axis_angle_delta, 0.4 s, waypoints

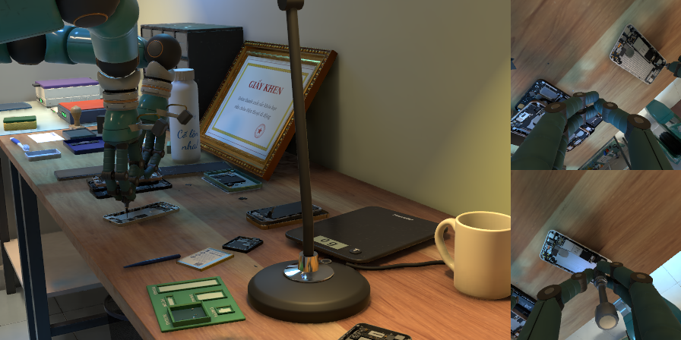R 494 -87 57, 0 0 -100, -68 -74 0, 4, tips 0 -10 145, 12 9 146, -12 13 146. L 562 49 56, -29 -12 -95, -70 -65 29, 0, tips 0 6 145, 12 -4 146, -12 -3 146. Base. Camera 172 -1256 391, 43 87 -25, 90 -45 -2

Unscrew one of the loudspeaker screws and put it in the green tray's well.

right position: 0.0 0.0 -0.4; rotation: -0.15 0.05 -0.99 0.2; gripper: 0.0; thumb: 0.0 1.4 -0.7; index: 0.0 -0.5 -0.2; middle: 0.0 -1.7 -0.7
left position: 0.0 0.0 0.0; rotation: -0.93 -0.14 0.35 0.5; thumb: 0.0 -0.2 -0.1; index: 0.0 0.2 -0.1; middle: 0.0 0.2 0.0
base: 0.1 0.0 0.0
